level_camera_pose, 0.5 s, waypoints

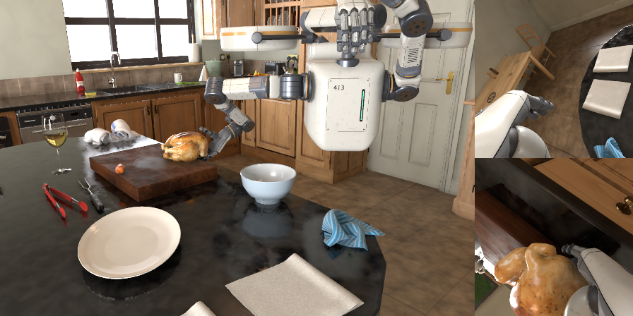R -174 410 1493, -86 -21 -46, -26 96 5, 96, tips -3 -16 119, 24 133 108, 4 107 125, -13 110 120, -31 112 97. L 250 34 931, 0 100 0, 9 0 100, 96, tips 15 12 123, 21 -106 124, 4 -106 125, -13 -107 122, -28 -104 102. Camera 511, -1 31 95, 100 2 0
R456602623414479454474596505096t500500500i500500500m500500500r500500500l500500500 L563508483500600500509500600096t500500500i500500500m500500500r500500500l500500500

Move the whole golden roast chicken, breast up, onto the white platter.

R457602623414479454474596505084t509548506m500496500r501490501l500500501
